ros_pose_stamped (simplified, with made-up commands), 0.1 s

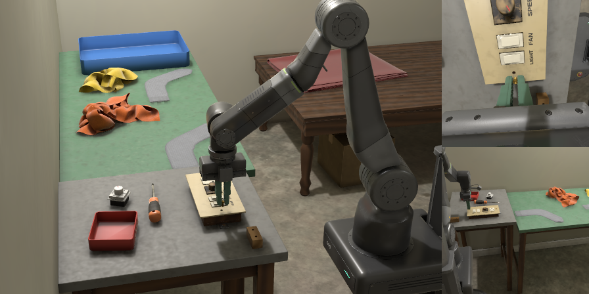R 451 -122 71, 0 0 -100, -100 1 0, 8. Base. Camera 758 1290 960, -19 -87 -45, -98 22 -1
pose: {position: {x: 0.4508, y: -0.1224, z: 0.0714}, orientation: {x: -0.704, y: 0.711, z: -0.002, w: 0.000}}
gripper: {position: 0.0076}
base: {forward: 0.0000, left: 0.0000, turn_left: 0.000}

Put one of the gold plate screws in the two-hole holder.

pose: {position: {x: 0.4313, y: -0.0922, z: 0.0899}, orientation: {x: -0.704, y: 0.710, z: -0.002, w: 0.000}}
gripper: {position: 0.0004}
base: {forward: 0.0000, left: 0.0001, turn_left: 0.000}
